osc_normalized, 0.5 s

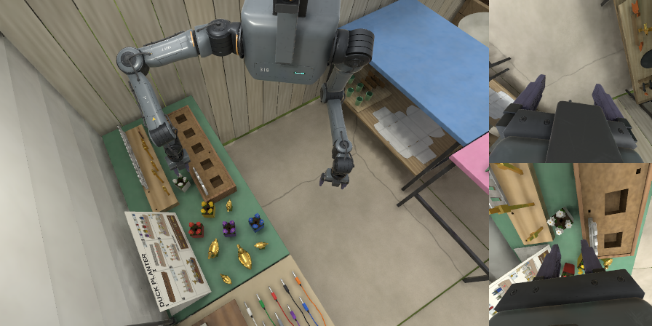R 411 -407 987, 8 -4 -100, -64 76 -8, 40. L 300 299 838, 0 0 -100, 0 -100 0, 94. Base. Camera 891 50 2117, -44 -14 -89, -19 98 -6

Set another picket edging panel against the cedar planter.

[0.011, -0.750, 0.110, -0.020, 0.011, 0.002, 0.15, 0.000, 0.000, 0.000, 0.000, 0.000, 0.000, -1.00, 0.000, 0.000, 0.000]
